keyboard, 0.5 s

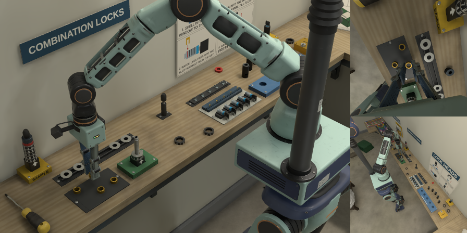R -238 1106 1215, 0 100 1, -65 0 76, 20. Base. Camera 1154, 0 60 80, 100 0 0

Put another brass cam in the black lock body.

> d44 r84 w25 q2 x3
